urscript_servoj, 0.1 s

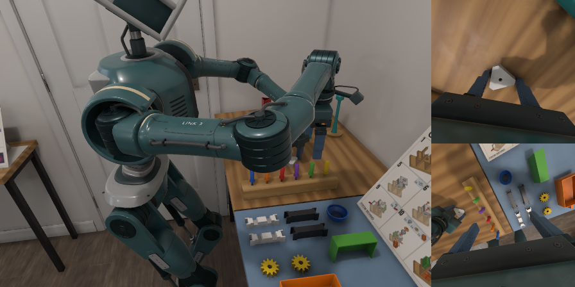R joints 96 23 -85 87 -85 98 -115, 483 -68 251, 0 0 -100, 0 -100 0, 110. L joints 71 38 -92 91 -105 77 -4, 474 180 16, -1 0 -100, 86 52 0, 58. Torso joints 408. Base. Camera 324 -721 660, -13 84 -53, 99 11 -7
servoj([1.6792, 0.3950, -1.4839, 1.5268, -1.4759, 1.7030, -1.9989]) # right
rq_move(0) # right
servoj([1.2396, 0.6669, -1.6087, 1.5836, -1.8368, 1.3421, -0.0738]) # left
rq_move(120) # left
set_torso([0.408])
set_base([0.000, 0.000, 0.0000])

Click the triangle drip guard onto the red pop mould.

servoj([1.2368, 0.6660, -1.6097, 1.5808, -1.8386, 1.3389, -0.0743]) # left
rq_move(202) # left
